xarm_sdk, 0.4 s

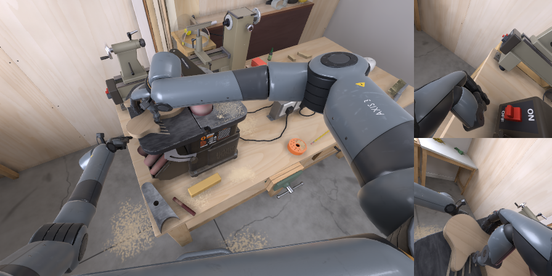R 574 138 1110, -1 0 -100, 61 80 -1, 48, tips 16 13 124, 26 78 124, 6 77 124, -14 43 56. L 675 297 849, 51 -74 -43, -59 -67 45, 0, tips 23 -44 81, 24 -48 124, 6 -44 75, -13 -40 67. Base. Head -7 54. Camera 121 -7 1579, 58 -7 -81, -12 -99 0
right.set_servo_cartesian([573.9, 137.8, 1110.2, -179.5, -0.5, 142.7])
right.set_gripper_position(429)
right.move_thumb(16.4, 12.7, 123.7)
right.move_index(26.4, 78.0, 124.4)
right.move_middle(5.6, 77.4, 124.3)
right.move_ring(-13.6, 42.9, 56.0)
left.set_servo_cartesian([675.4, 296.8, 849.0, 133.4, -51.6, -2.0])
left.set_gripper_position(0)
left.move_thumb(23.2, -44.0, 80.6)
left.move_index(23.5, -47.6, 124.0)
left.move_middle(5.6, -43.8, 75.0)
left.move_ring(-13.1, -39.8, 67.0)
base.move(0.0, 0.0, 0.0)
head.move(-6.8, 54.5)

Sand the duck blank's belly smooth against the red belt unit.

right.set_servo_cartesian([578.4, 136.4, 1109.9, -179.7, -0.6, 139.8])
right.set_gripper_position(299)
right.move_thumb(21.3, 54.9, 111.8)
right.move_index(25.4, 59.4, 120.6)
right.move_middle(5.6, 51.6, 114.9)
right.move_ring(-13.5, 43.0, 56.0)
left.set_servo_cartesian([676.1, 296.1, 848.7, 133.5, -51.5, -2.1])
left.move_thumb(23.3, -44.5, 80.7)
left.move_index(23.3, -46.8, 123.4)
left.move_middle(5.6, -43.8, 74.9)
left.move_ring(-13.0, -39.8, 67.0)
head.move(-6.7, 54.4)
